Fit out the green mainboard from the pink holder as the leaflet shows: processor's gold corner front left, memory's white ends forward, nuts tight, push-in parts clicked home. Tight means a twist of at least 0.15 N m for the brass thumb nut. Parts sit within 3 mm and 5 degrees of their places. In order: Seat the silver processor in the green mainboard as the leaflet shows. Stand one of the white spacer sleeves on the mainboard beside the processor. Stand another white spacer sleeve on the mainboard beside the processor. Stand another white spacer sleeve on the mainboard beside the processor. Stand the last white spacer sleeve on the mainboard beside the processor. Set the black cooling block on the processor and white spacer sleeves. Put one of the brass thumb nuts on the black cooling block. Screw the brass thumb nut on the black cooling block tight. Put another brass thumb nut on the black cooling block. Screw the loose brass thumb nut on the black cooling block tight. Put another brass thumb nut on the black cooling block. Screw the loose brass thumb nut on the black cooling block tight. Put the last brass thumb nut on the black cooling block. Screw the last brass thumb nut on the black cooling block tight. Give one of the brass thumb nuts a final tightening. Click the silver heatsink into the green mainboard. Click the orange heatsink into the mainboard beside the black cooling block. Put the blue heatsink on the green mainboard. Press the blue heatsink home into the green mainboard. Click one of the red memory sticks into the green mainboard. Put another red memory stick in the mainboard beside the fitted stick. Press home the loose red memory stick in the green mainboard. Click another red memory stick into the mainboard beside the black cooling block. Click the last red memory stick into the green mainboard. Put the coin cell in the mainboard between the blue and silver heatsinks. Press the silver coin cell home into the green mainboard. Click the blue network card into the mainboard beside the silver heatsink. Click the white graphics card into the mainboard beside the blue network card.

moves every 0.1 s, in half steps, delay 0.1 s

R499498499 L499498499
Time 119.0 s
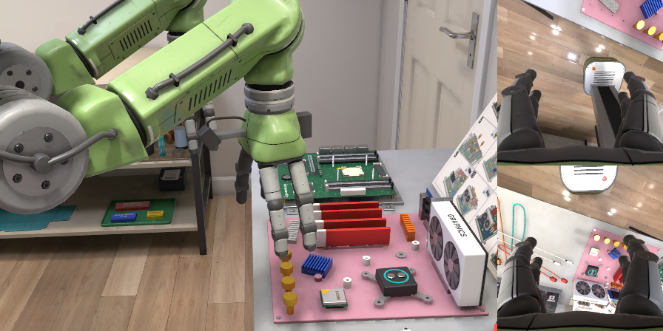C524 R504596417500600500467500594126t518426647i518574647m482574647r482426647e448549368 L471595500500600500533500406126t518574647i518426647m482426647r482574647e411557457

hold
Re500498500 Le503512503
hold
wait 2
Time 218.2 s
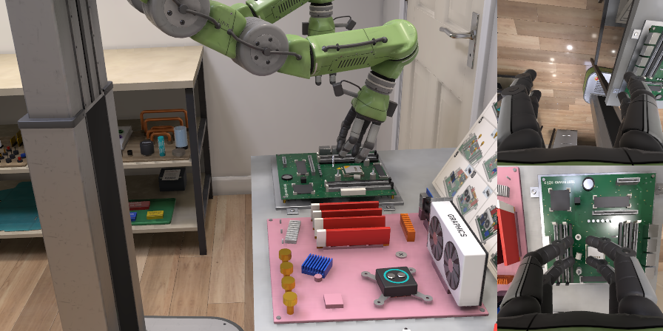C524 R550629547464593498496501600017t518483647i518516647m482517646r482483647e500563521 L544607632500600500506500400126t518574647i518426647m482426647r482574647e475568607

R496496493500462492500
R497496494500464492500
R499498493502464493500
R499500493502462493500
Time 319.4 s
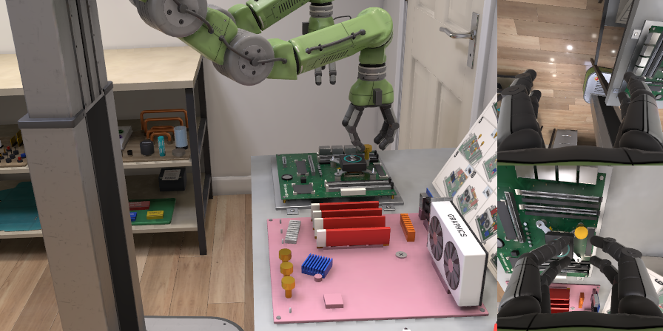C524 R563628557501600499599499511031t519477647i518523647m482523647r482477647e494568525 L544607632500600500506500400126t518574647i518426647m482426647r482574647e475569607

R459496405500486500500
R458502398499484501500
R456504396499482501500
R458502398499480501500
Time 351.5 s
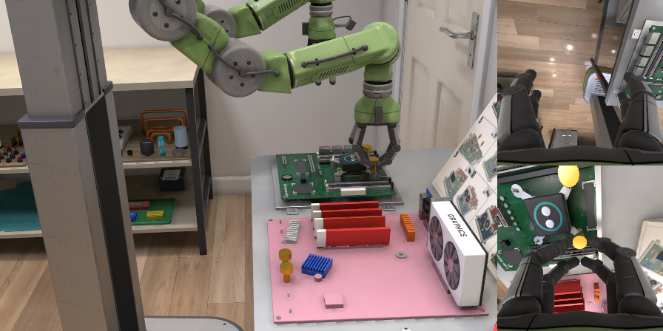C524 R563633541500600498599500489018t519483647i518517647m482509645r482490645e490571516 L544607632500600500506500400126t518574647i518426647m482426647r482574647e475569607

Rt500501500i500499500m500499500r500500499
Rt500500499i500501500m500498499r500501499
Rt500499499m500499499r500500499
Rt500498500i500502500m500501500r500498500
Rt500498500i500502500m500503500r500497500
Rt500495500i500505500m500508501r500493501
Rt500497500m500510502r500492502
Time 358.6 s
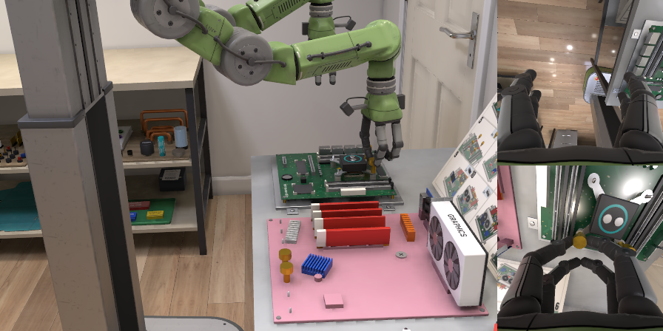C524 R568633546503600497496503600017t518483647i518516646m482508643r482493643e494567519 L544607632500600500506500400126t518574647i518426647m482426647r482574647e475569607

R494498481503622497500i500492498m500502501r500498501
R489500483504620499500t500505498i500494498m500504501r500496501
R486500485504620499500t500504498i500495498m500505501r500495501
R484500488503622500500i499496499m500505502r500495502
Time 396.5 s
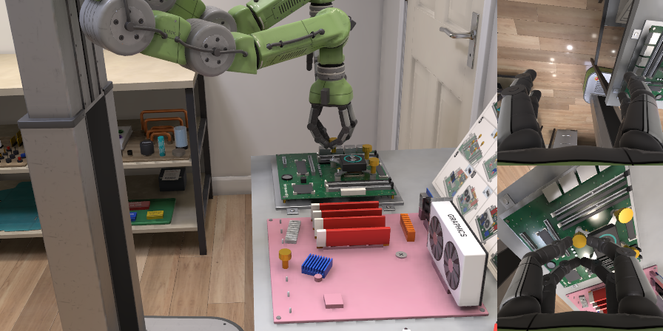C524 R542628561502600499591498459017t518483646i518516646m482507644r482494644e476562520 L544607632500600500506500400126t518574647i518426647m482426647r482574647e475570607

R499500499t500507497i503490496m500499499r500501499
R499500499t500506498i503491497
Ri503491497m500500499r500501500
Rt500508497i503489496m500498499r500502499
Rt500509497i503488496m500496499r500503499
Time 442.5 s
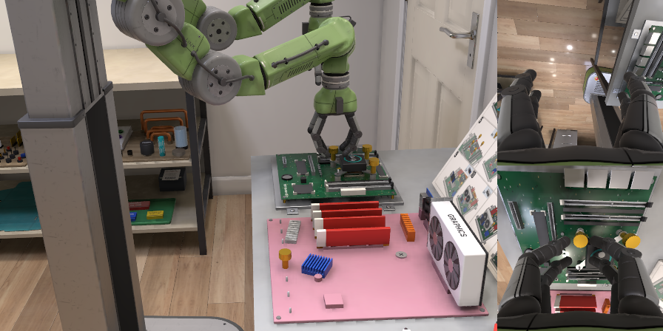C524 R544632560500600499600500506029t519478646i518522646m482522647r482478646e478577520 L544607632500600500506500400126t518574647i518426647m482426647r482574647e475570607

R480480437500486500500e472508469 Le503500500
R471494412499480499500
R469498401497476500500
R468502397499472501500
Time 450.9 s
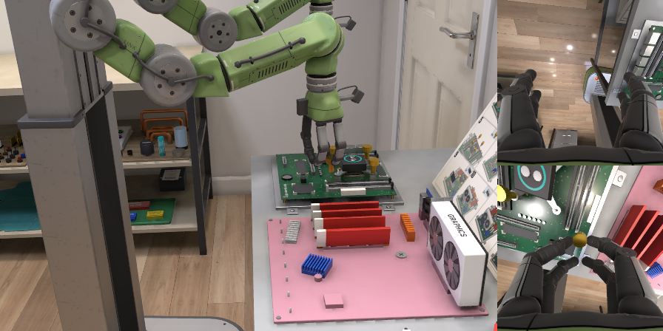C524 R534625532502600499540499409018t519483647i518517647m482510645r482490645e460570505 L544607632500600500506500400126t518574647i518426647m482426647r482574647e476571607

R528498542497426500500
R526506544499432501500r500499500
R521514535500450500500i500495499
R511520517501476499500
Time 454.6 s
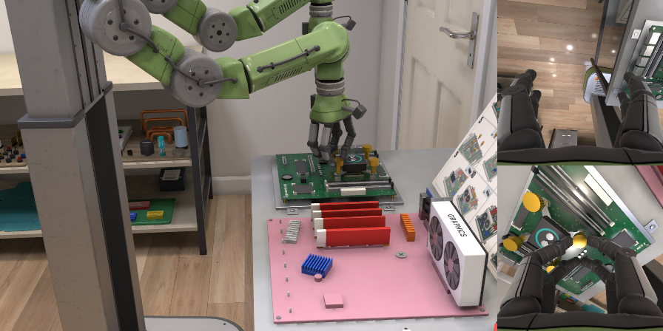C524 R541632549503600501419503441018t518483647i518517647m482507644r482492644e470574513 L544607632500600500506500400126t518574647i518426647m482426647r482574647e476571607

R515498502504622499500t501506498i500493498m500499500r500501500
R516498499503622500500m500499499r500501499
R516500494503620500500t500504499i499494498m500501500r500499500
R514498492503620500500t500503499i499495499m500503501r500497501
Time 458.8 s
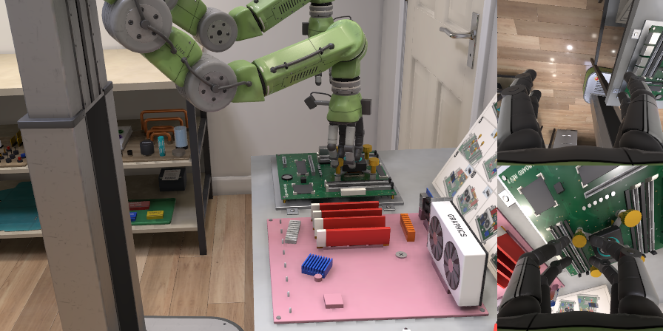C524 R548631545503600497528502596030t519477647i518523647m482522647r482478647e477577514 L544607632500600500506500400126t518574647i518426647m482426647r482574647e476571607

R494500517497382500500
R491500514497382500500
R487500512496380501500
R484498509497382500500
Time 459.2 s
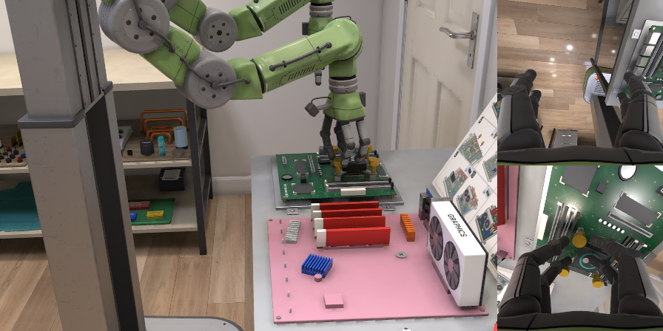C524 R547632548505600498438504578030t519477647i518523647m482522647r482478647e475576515 L544607632500600500506500400126t518574647i518426647m482426647r482574647e476571607

R483498508499382501500
R481500503499380501500
R480500499497380500500
R479500495497382500500
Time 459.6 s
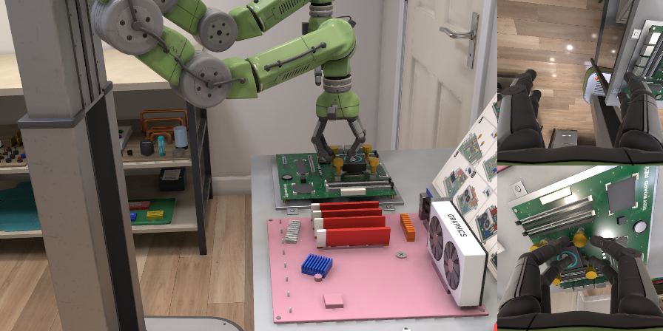C524 R545632550504600500401504515030t519477647i518523647m482522647r482478647e473575515 L544607632500600500506500400126t518574647i518426647m482426647r482574647e476571607

R482498492497382500500
R484498488497382500500
R486498485497380500500
R488500484496380501500
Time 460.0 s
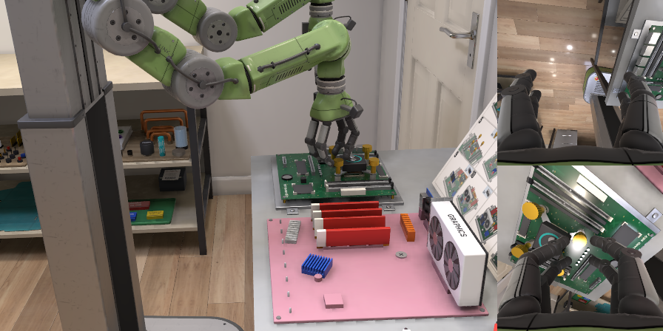C524 R541631549504600502423504436030t519477647i518523647m482522647r482478647e470575513 L544607632500600500506500400126t518574647i518426647m482426647r482574647e476571607

R492500483496382501500
R495500480497382500500
R501500480497380500500
R502500482497380500500
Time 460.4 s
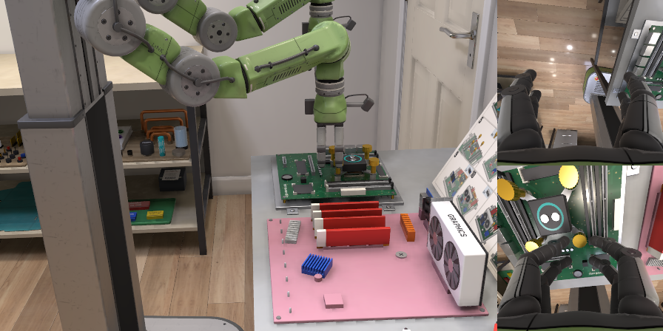C524 R540632546502600501498501400030t519477647i518523647m482522647r482478647e469573511 L544607632500600500506500400126t518574647i518426647m482426647r482574647e476571607

R506500483497382500500
R508502485497390500500
R505502490499428501500
R502500496
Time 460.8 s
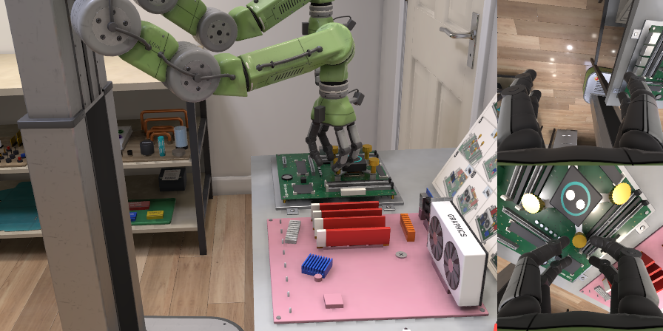C524 R541632542501600500578500437030t519477647i518523647m482522647r482478647e470570511 L544607632500600500506500400126t518574647i518426647m482426647r482574647e476571607

hold
R499498499500500500500
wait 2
Rt500503500i500497500m500497500r500503500
Rt500506500i500495500m500495500r500505500
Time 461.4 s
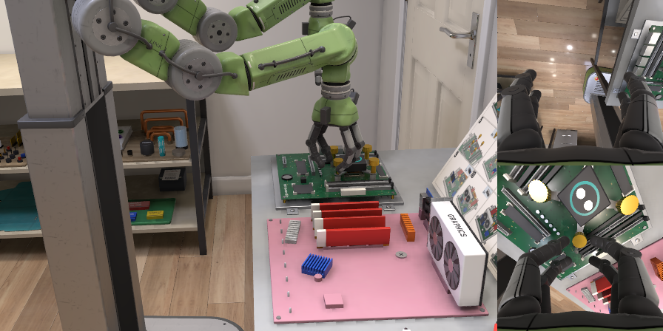C524 R541632542500600500581500441030t519477647i518523647m482522647r482478647e470570511 L544607632500600500506500400126t518574647i518426647m482426647r482574647e476571607

Ri500495500m500495500r500505500
Rt500504500i500495500m500496500r500504500
Rt500506497i500492497m500492497r500508497
Rt500511495i500485494m500485494r500515494
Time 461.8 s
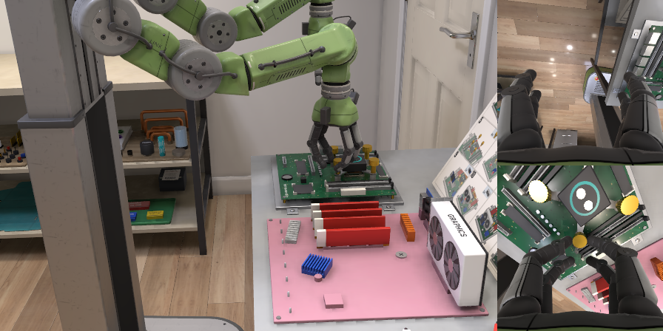C524 R541632542500600500581500441020t519482647i518518647m482516647r482483646e470570511 L544607632500600500506500400126t518574647i518426647m482426647r482574647e476571607

R497500500500504500500t500513494i500482492m500484492r500516493
R496498501500524500500i500484493m500490495r500510495
R493498504501550499500t500513495i500483493m500493497r500507497
R491498508501580499500t500512496r500506498
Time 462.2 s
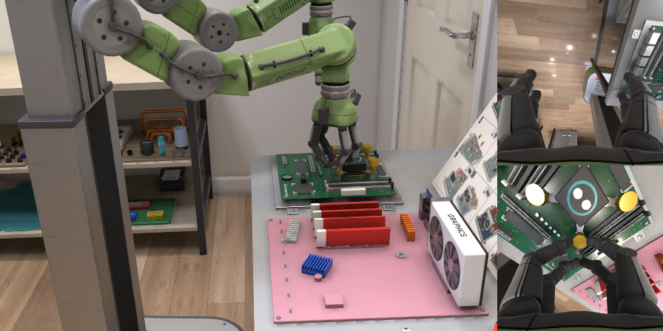C524 R541632542500600500574500433017t519484646i518516646m482506642r482494642e470570511 L544607632500600500506500400126t518574647i518426647m482426647r482574647e476571607

R490498512501604499500m500494498
R492498515504616499500i500484494
R496500517504620499500t500511496i500486495m500495499r500504499
R499500517504620499500t500509497i500487496m500497499r500502499
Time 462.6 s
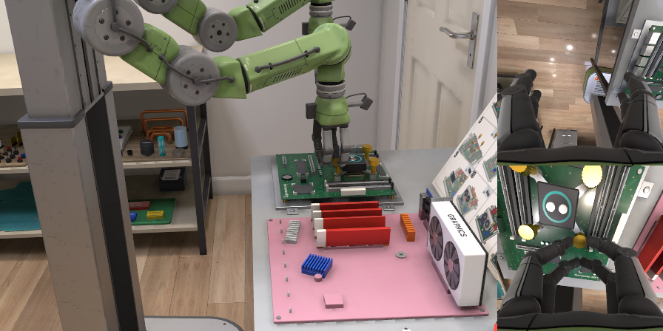C524 R540632545501600502510501400017t519484646i518516646m482506643r482494643e469573511 L544607632500600500506500400126t518574647i518426647m482426647r482574647e476571607

R504498516503622500500t500508497i500489496m500499499r500501499
R508498514503620500500t500507498i500491497m500501500r500499500
R509500513503620500500t500506498i500492498m500502501r500498501
R511500509503620497500i500493498
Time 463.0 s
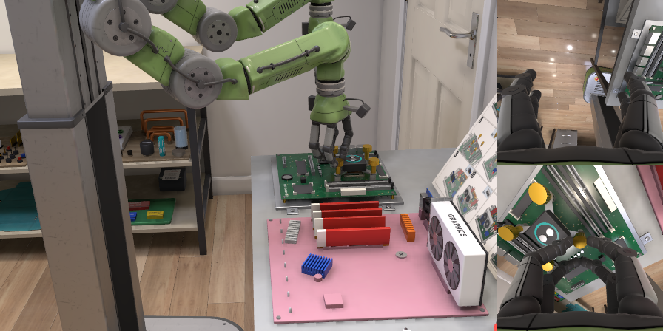C524 R541632549503600501431503428017t518484647i518517646m482507643r482492643e470574513 L544607632500600500506500400126t518574647i518426647m482426647r482574647e476571607

R514500506503620497500t500505498m500502501
R515498502503620500500i500493498r500498501
R517498498503620500500t500504499i500494499m500502501
R516500494504618499500
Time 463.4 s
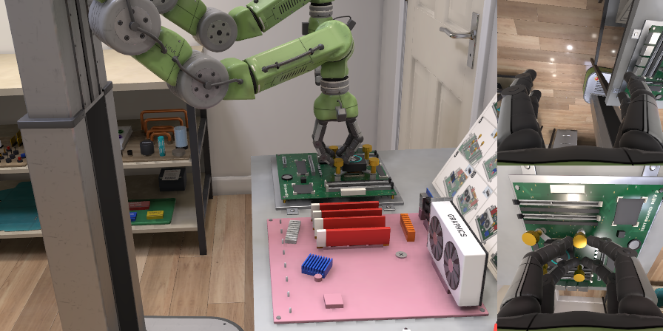C524 R544632550504600500400504506018t518483647i518517646m482509644r482491644e473575515 L544607632500600500506500400126t518574647i518426647m482426647r482574647e476571607

R514498492503620497500i499494498
R513498488504620499500i499495498m500501500r500498500
R511498485504618499500t501503499i499496499m500502501r500497501
R508498482504620499500i499497499m500503501
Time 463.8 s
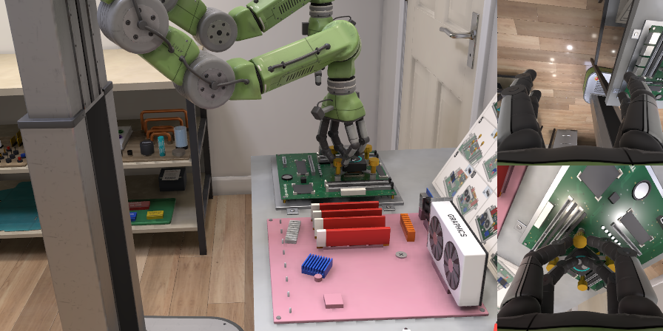C524 R548632548504600499439504579018t518483647i518517646m482510645r482489645e476576515 L544607632500600500506500400126t518574647i518426647m482426647r482574647e476571607

R502500482503620500500i499496499
R499498482503620500500i499496499m500501500
R495498480503620500500i499495499
R491500481501618499500t500504498i499495498m500499499r500501499
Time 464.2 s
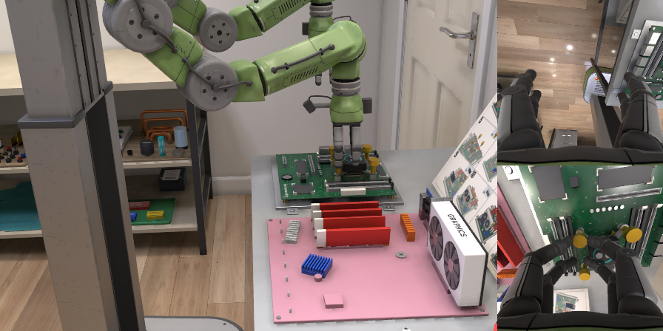C524 R548632545503600497519502598019t519483647i518518647m482512645r482487645e477577515 L544607632500600500506500400126t518574647i518426647m482426647r482574647e476571607

R489500483501620499500t500505498i499493498m500498499r500502499
R486498485504620499500i499493498m500497499r500503499
R484498488504620499500t500508498i499489497m500494499r500505499
R482500492503618500500t500509497i499488496m500494498r500506498
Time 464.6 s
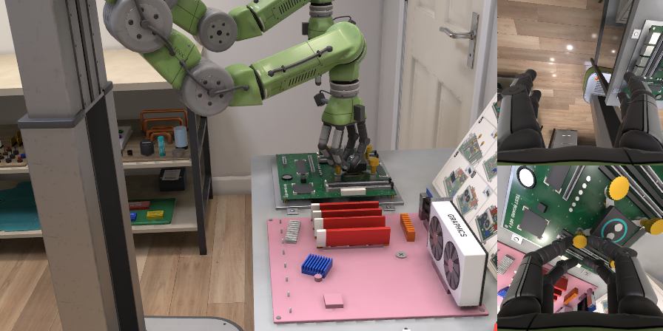C524 R546632542501600498587500550018t519484647i518517647m482510644r482489644e475578513 L544607632500600500506500400126t518574647i518426647m482426647r482574647e476571607

R482500495503612500500t500508498i499489497m500497499r500504499
R487498498501572499500t500506498i499492497m500501500r500499500
R494498497500528500500t500504498i499494498m500503501r500497501
Ri499495498m500504501r500496501
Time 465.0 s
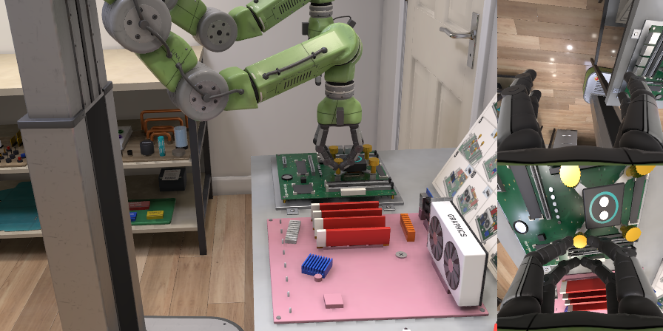C524 R543632541501600499599499488018t519484647i518517647m482508644r482492644e473580512 L544607632500600500506500400126t518574647i518426647m482426647r482574647e476571607

R499500499500500500500t500503499i499496499m500504502r500496502
Ri499497499m500504501r500496501
Rt500505499i499494498m500501500r500500501
Rt500504499i499496499m500499500r500501500
Rt500501500i500498500m500499500r500501500
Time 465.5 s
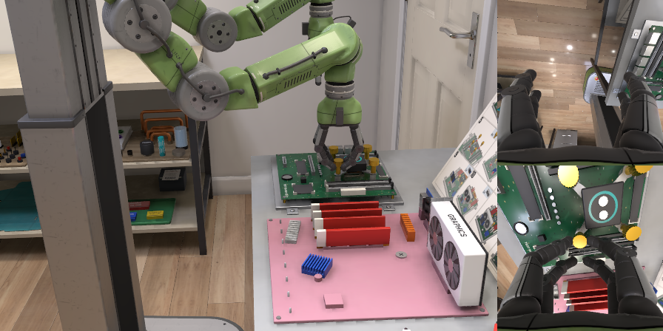C524 R543632541500600499599500488018t519483647i518517647m482512645r482488646e473580512 L544607632500600500506500400126t518574647i518426647m482426647r482574647e476571607

Rt500499500i500501500
Rt500498500i500501500m500502500r500498500
Rt500498500i500502500m500503500r500497500
Rt500497500i500503500m500504500r500496500
Rt500495499i500505499m500507500r500493500
Rt500497500i500503500m500508501r500493501
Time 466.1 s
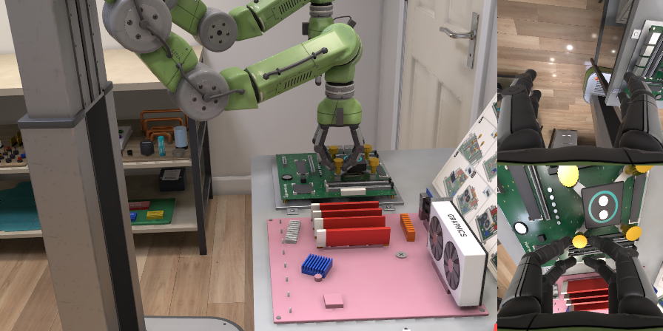C524 R544632541500600499599500488025t519480647i518520647m482514645r482485645e473580512 L544607632500600500506500400126t518574647i518426647m482426647r482574647e476571607

Rt500499500r500494501
R499498499m500504501
R499498499500496500500
R501498499500476500500r500499500
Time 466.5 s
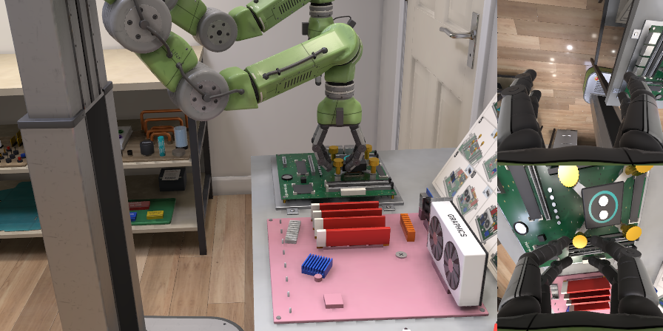C524 R544632541500600499599500488029t519478647i518523647m482521646r482479646e473580512 L544607632500600500506500400126t518574647i518426647m482426647r482574647e476571607

R506498497500450500500r500499500
R511496500497420500500
R514492503497396500500
R512494508497384500500
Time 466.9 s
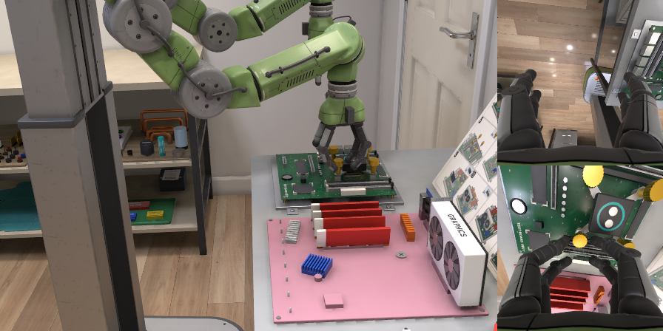C524 R545632541501600498595500530029t519478647i518523647m482522646r482478646e474579512 L544607632500600500506500400126t518574647i518426647m482426647r482574647e476571607

R512496510499382501500
R509498513497382500500
R506498516497380500500
R501500516497380500500
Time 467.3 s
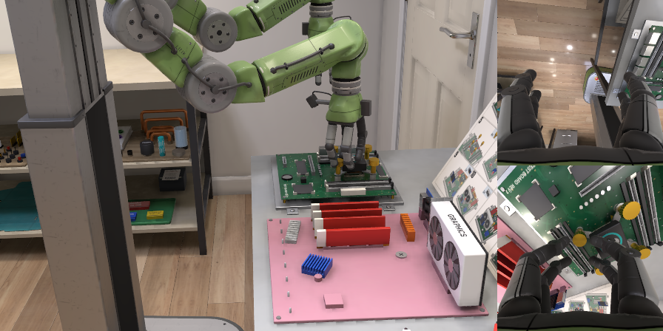C524 R548631544502600497540502592029t519478647i518523647m482522646r482478646e477577514 L544607632500600500506500400126t518574647i518426647m482426647r482574647e476571607

R498498515497380500500
R492500515497380500500
R489498515497380500500
R487498512496382501500
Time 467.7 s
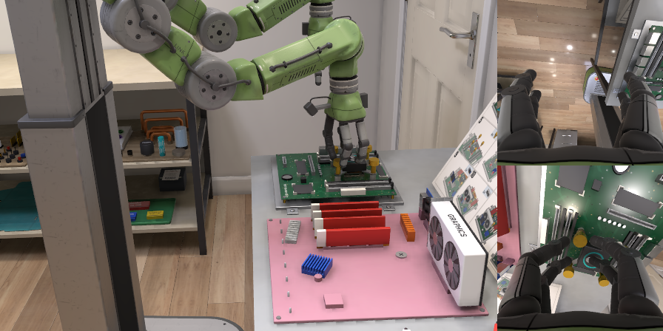C524 R548632548504600498457504590029t519478647i518523647m482522646r482478646e476576515 L544607632500600500506500400126t518574647i518426647m482426647r482574647e476571607

R485498511497382500500
R484500506497380500500
R481500503497380500500
R480500499499382501500
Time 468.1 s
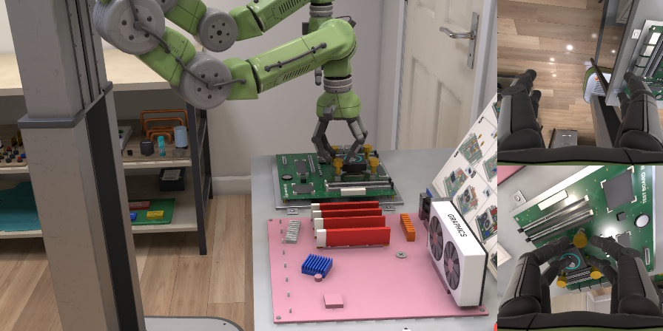C524 R545632550505600499404505526029t519478647i518523647m482522646r482478646e474576515 L544607632500600500506500400126t518574647i518426647m482426647r482574647e476571607

R480500496497382503500
R482500492496380501500
R483498491497380500500
R484500485497382500500
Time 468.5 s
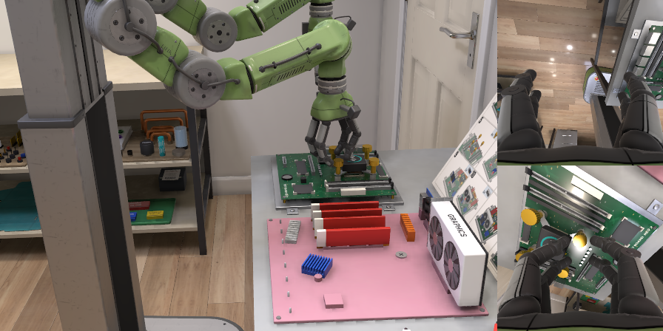C524 R542632549504600501417503445029t519478647i518523647m482522646r482478646e471575514 L544607632500600500506500400126t518574647i518426647m482426647r482574647e476571607

R487498482497380500500
R492498480497380500500
R497498481497382500500
R499500482496382501500
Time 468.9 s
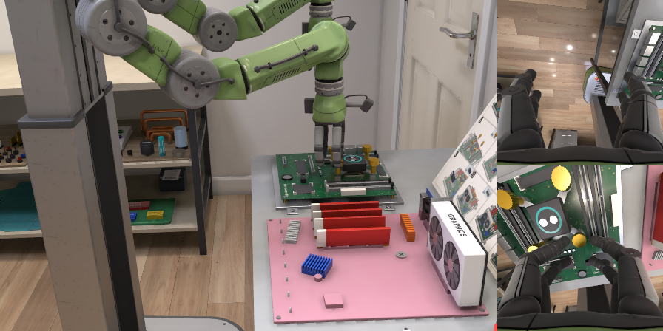C524 R540632546502600502498502400029t519478647i518523647m482522646r482478646e469573511 L544607632500600500506500400126t518574647i518426647m482426647r482574647e476571607

R504500480496380501500
R508502482499380501500
R509502486499388501500
R506502492497428500500
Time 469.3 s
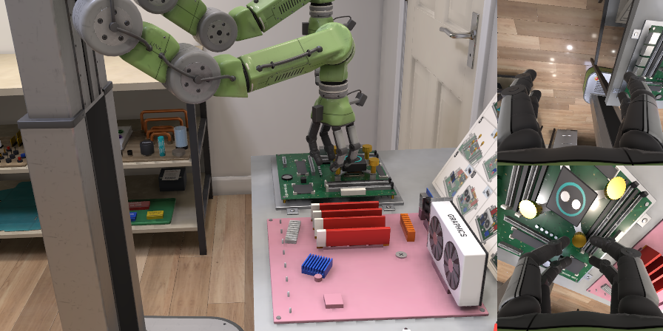C524 R541632543500600501566500425029t519478647i518523647m482522646r482478646e470572511 L544607632500600500506500400126t518574647i518426647m482426647r482574647e476571607

R502500496499472499500
hold
hold
Rt500504499i500496499m500498500r500502500
Rt500506499i500494499m500496500r500505500
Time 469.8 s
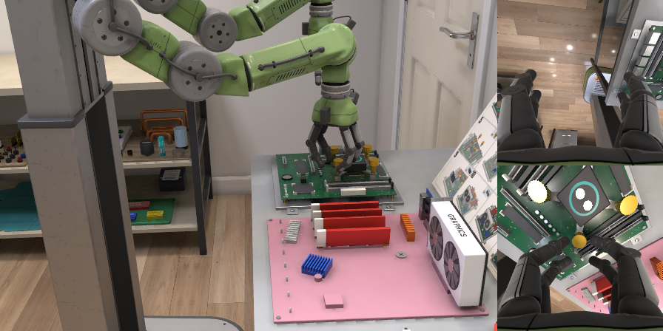C524 R542632542501600500581499441028t519479647i518522647m482522646r482478646e470571511 L544607632500600500506500400126t518574647i518426647m482426647r482574647e476571607

Rt500505500i500494500m500496500
Rt500504500i500496500m500496500r500505500
Rt500503499i500496499m500496499r500504499
Rt500510495i500486493m500486494r500514494
